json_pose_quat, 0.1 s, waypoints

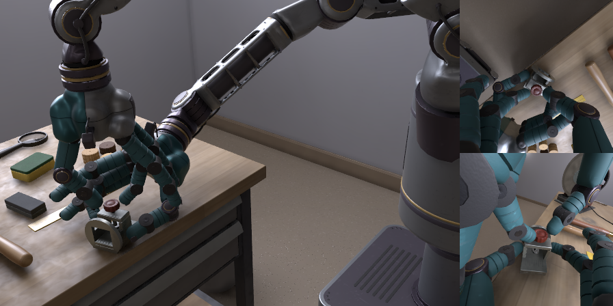R 445 828 839, -25 90 -35, 92 33 20, 62, tips 0 -48 227, 37 124 232, 0 43 228, -37 124 232. L 446 828 906, -1 0 -100, 62 78 0, 30, tips 0 30 231, 37 -127 231, 0 -28 234, -37 -127 232. Camera -296 1252 1423, 61 -64 -47, -74 -67 -5
{"right": {"position": [0.445, 0.828, 0.839], "rotation": [0.416, -0.423, -0.703, -0.392], "gripper": 0.062, "thumb": [0.000, -0.048, 0.227], "index": [0.037, 0.124, 0.232], "middle": [0.000, 0.043, 0.228], "ring": [-0.037, 0.124, 0.232]}, "left": {"position": [0.446, 0.828, 0.906], "rotation": [0.003, -0.329, -0.944, 0.002], "gripper": 0.030, "thumb": [0.000, 0.030, 0.231], "index": [0.037, -0.127, 0.231], "middle": [0.000, -0.028, 0.234], "ring": [-0.037, -0.127, 0.232]}}

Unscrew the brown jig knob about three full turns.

{"right": {"position": [0.448, 0.819, 0.841], "rotation": [0.420, -0.423, -0.701, -0.391], "gripper": 0.064, "thumb": [0.000, -0.049, 0.232], "index": [0.037, 0.125, 0.232], "middle": [0.000, 0.044, 0.234], "ring": [-0.037, 0.125, 0.232]}, "left": {"position": [0.445, 0.829, 0.918], "rotation": [0.003, -0.328, -0.945, 0.001], "gripper": 0.034, "thumb": [0.000, 0.033, 0.231], "middle": [0.000, -0.031, 0.234]}}
